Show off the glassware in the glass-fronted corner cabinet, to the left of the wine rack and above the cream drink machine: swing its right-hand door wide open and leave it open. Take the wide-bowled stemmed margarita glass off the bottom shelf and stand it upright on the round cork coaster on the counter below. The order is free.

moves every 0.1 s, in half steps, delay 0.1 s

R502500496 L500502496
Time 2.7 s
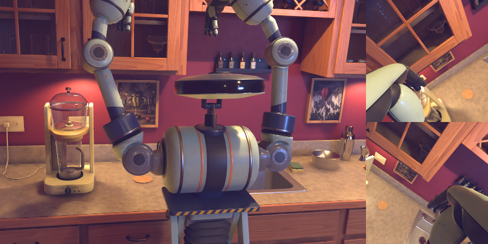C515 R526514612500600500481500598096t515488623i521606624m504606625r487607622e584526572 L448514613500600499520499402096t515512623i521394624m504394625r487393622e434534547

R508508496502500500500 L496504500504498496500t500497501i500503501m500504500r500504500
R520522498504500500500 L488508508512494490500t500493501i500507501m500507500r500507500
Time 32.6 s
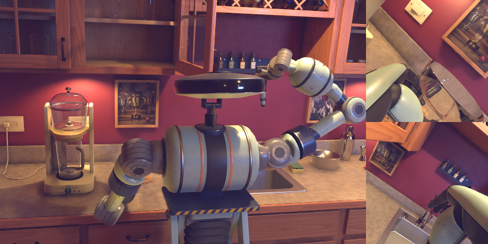C515 R576573620494596529482471594096t515488623i521606624m504606625r487607622e655576584 L455681709555523580583497444038t516481624i521424626m504432625r487434622e438679573

Lt500501500i500499500m500499500r500499500
hold
Lt501500500m500499500r500498500
Lt500501500i500499500m500499500r500498500
Lt501504500i500496500m501495500r500495500
Lt500508500i500492500m501487500r500489500
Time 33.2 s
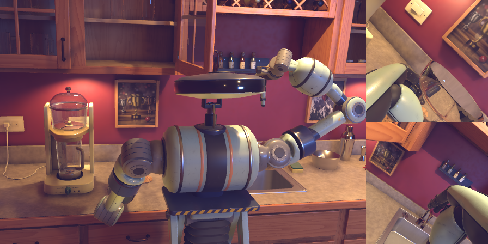C515 R576573620494596529482471594096t515488623i521606624m504606625r487607622e655576584 L455681709555523580583497444043t516483624i521422626m504429625r487431622e438679573

Lt500510500i500491500m501482500r500483500
Lt499510500i500491500m500486500r500485500
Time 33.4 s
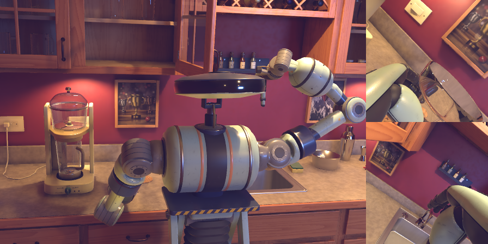C515 R576573620494596529482471594096t515488623i521606624m504606625r487607622e655576584 L455681709555522580583498444053t516488624i521417626m505421625r487425622e438679573

Lt499506500i500495500m499493500r500489500
Lr500495500
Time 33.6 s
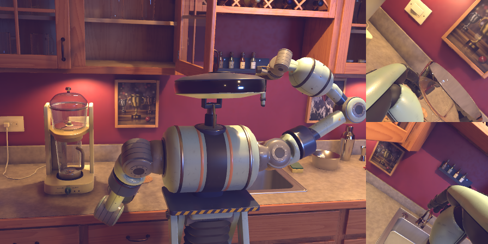C515 R576573620494596529482471594096t515488623i521606624m504606625r487607622e655576584 L455681709555522580583498444067t515494624i521412626m505412625r487414622e438679573

hold
hold
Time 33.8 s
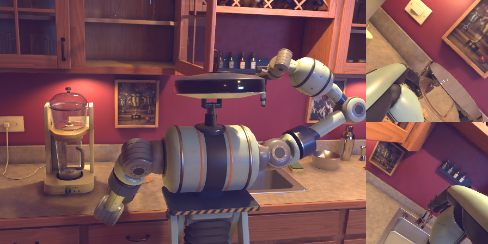C515 R576573620494596529482471594096t515488623i521606624m504606625r487607622e655576584 L455681709555523580583498444069t515495624i521411626m504411625r487411622e438679573

L496498490
L487498476
L477498461
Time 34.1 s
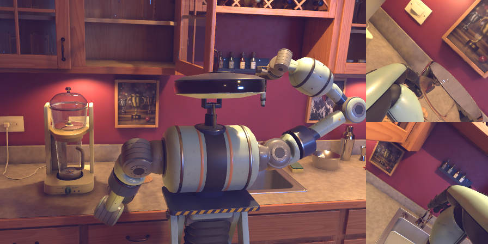C515 R576573620494596529482471594096t515488623i521606624m504606625r487607622e655576584 L454681708555523580583498444069t515495624i521411626m504411625r487411622e436679572

L471498453
L467498447
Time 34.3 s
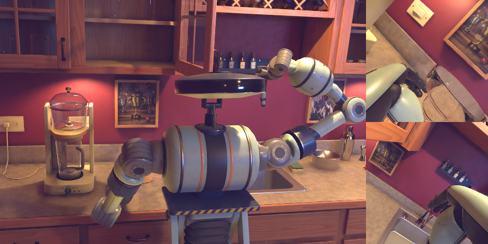C515 R576573620494596529482471594096t515488623i521606624m504606625r487607622e655576584 L450681703555523581583498444069t515495624i521411626m504411625r487411622e433680567

L463498443
L463498441
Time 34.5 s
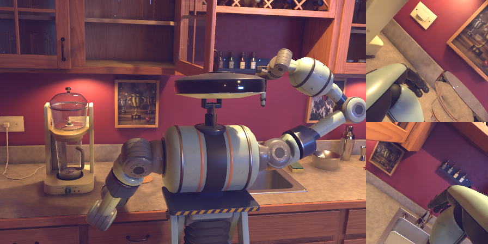C515 R576573620494596529482471594096t515488623i521606624m504606625r487607622e655576584 L448681699555523581583498444069t515495624i521411626m504411625r487411622e429681562

L461498439
L463500441e463490465
